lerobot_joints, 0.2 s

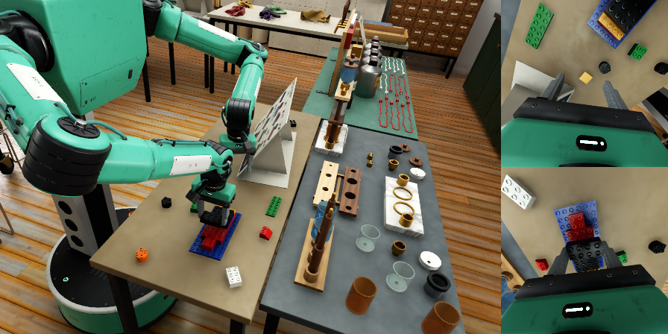R joints 85 26 -116 102 79 -64 -15, 517 -93 802, -1 -1 -100, -100 -7 1, 62. L joints 66 35 -89 110 -113 84 17, 495 108 834, 1 -1 -100, -85 -52 0, 77. Torso joints 663. Base. Camera 824 -684 1475, -27 76 -59, 92 38 8
{"right_j1.pos": 84.8, "right_j2.pos": 26.4, "right_j3.pos": -116.0, "right_j4.pos": 101.9, "right_j5.pos": 78.6, "right_j6.pos": -64.1, "right_j7.pos": -14.6, "right_grip.pos": 57, "left_j1.pos": 65.8, "left_j2.pos": 34.8, "left_j3.pos": -88.7, "left_j4.pos": 109.6, "left_j5.pos": -113.4, "left_j6.pos": 84.1, "left_j7.pos": 17.3, "left_grip.pos": 70, "t1.pos": 663.2, "forward.pos": 0.0, "left.pos": 0.0, "turn_left.pos": 0.0}

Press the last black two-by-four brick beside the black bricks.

{"right_j1.pos": 83.8, "right_j2.pos": 25.6, "right_j3.pos": -116.0, "right_j4.pos": 100.2, "right_j5.pos": 77.8, "right_j6.pos": -63.5, "right_j7.pos": -16.5, "right_grip.pos": 48, "left_j1.pos": 65.8, "left_j2.pos": 34.8, "left_j3.pos": -88.8, "left_j4.pos": 109.5, "left_j5.pos": -113.4, "left_j6.pos": 84.1, "left_j7.pos": 17.2, "left_grip.pos": 70, "t1.pos": 663.8, "forward.pos": 0.0, "left.pos": 0.0, "turn_left.pos": 0.0}
